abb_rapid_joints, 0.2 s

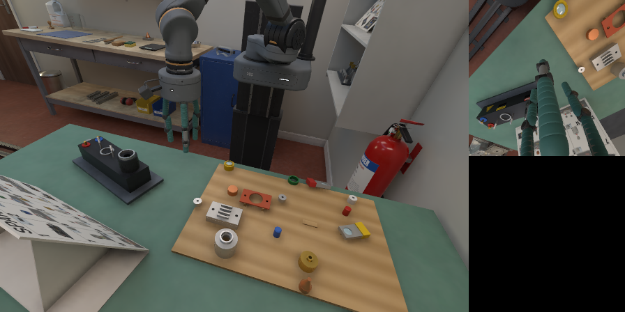R joints -30 65 39 103 -11 43 132, 511 -136 145, 1 -1 -100, -5 100 -1, 68. Torso joints 887. Base. Camera 1008 124 507, -78 -16 -60, -26 96 8
MoveAbsJ [-30.4,64.6,39.4,103.3,-11.1,42.6,132.1], vmax, fine, tool0;
g_MoveTo 67.8;
Set_torso [887.4];
Set_base [0.0,0.0,0.0];

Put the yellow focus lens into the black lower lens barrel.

MoveAbsJ [-36.6,68.8,38.0,112.5,-8.5,34.2,128.8], vmax, fine, tool0;
Set_base [0.0,-0.2,0.0];
